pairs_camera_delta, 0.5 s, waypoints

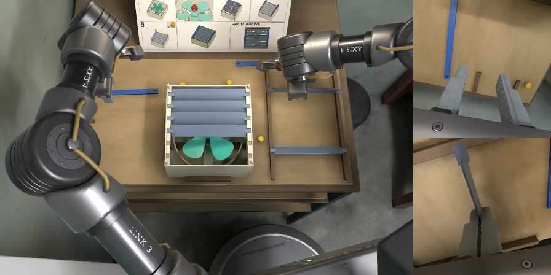R 247 -130 1090, 23 24 94, 1 -97 24, 1. L -225 -111 927, -2 31 95, 1 95 -31, 37. Base. Camera 1045, 1 -31 -95

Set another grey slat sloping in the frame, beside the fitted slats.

R: position x=-13 y=-22 z=-106 rotation rx=+6.0 ry=+5.6 rz=+50.4 grip=-1 | L: position x=+0 y=+0 z=-1 rotation rx=+0.1 ry=+0.0 rz=+0.0 grip=-1 | base forward=+0 left=+0 turn_left=+0.0
